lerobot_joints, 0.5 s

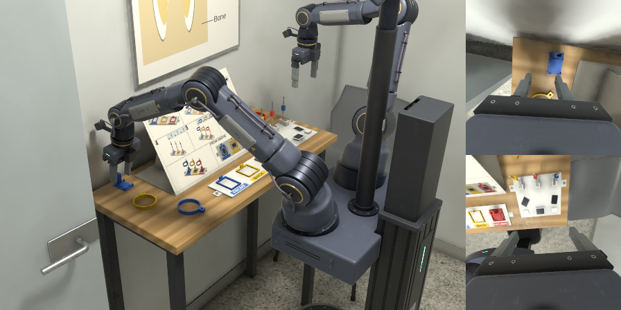R joints -4 4 -8 99 -20 77 1, 389 -315 1097, 0 0 -100, -1 -100 0, 106. L joints 4 46 -13 67 -10 53 -7, 624 340 928, 19 1 -98, 5 -100 0, 48. Torso joints 522. Base. Camera -601 1306 1868, 55 -68 -50, -78 -63 0
{"right_j1.pos": -4.1, "right_j2.pos": 3.6, "right_j3.pos": -8.3, "right_j4.pos": 98.5, "right_j5.pos": -20.1, "right_j6.pos": 76.9, "right_j7.pos": 0.6, "right_grip.pos": 96, "left_j1.pos": 3.9, "left_j2.pos": 46.1, "left_j3.pos": -13.4, "left_j4.pos": 66.8, "left_j5.pos": -9.5, "left_j6.pos": 52.9, "left_j7.pos": -6.5, "left_grip.pos": 44, "t1.pos": 521.5, "forward.pos": 0.0, "left.pos": 0.0, "turn_left.pos": 0.0}

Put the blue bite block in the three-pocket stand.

{"right_j1.pos": -4.1, "right_j2.pos": 3.6, "right_j3.pos": -8.3, "right_j4.pos": 98.5, "right_j5.pos": -20.1, "right_j6.pos": 76.9, "right_j7.pos": 0.6, "right_grip.pos": 96, "left_j1.pos": 2.0, "left_j2.pos": 54.5, "left_j3.pos": -13.0, "left_j4.pos": 53.4, "left_j5.pos": -9.1, "left_j6.pos": 57.6, "left_j7.pos": -3.6, "left_grip.pos": 44, "t1.pos": 521.5, "forward.pos": 0.0, "left.pos": 0.0, "turn_left.pos": 0.0}
